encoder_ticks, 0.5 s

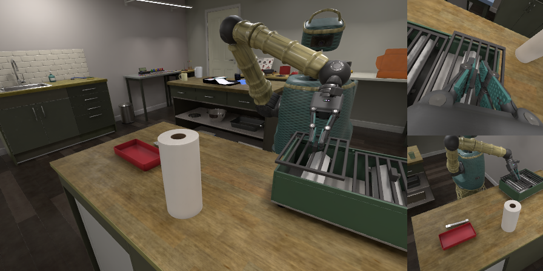R joints 143 10 68 113 90 64 96, 647 177 190, 69 7 -72, 10 -100 0, 12. Torso joints 422. Camera 1271 288 453, -69 -60 -39, -64 76 -4
3678,2167,2821,3329,3072,2776,3145,12,422

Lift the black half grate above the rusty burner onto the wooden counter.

3710,2295,2805,3375,3088,2781,3055,1,422
